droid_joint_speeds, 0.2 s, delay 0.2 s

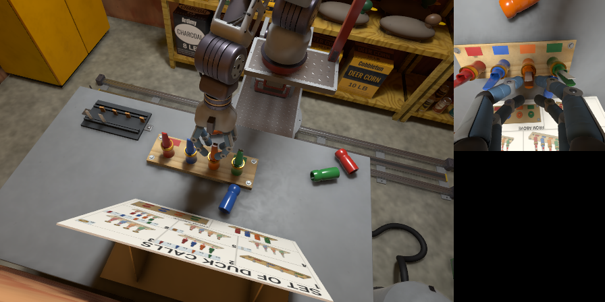R joints 14 23 109 5 39 -107, 820 -120 985, 17 2 -99, 1 100 2, 19, tips 18 -17 147, 18 17 146, -18 16 146, -18 -16 146. Torso joints 399. Camera 1188 -26 1583, -52 -8 -85, -26 96 6

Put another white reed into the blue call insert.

[0.01, -0.05, -0.07, 0.00, 0.16, -0.01, 0.84, 0.000, 0.000, 0.000, 0.000, 0.000, 0.000, 0.000, 0.000, 0.000, 0.000, 0.000, 0.000, 0.000]
